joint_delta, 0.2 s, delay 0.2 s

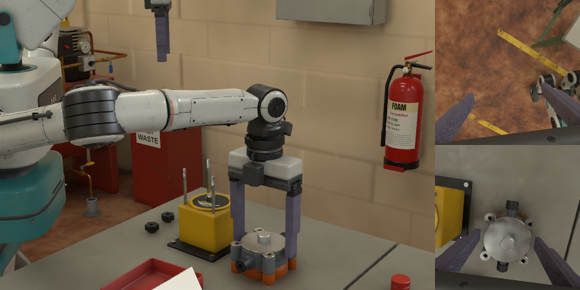R joints 110 32 -114 68 -70 85 -19, 573 -250 58, 0 0 -100, 77 -64 0, 104. L joints 3 136 10 86 136 -102 5, 351 445 296, 0 0 -100, 0 -100 0, 128. Torso joints 229. Camera 484 -1299 572, 1 95 -30, 100 -1 -2

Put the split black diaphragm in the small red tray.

R560489530511530572529460
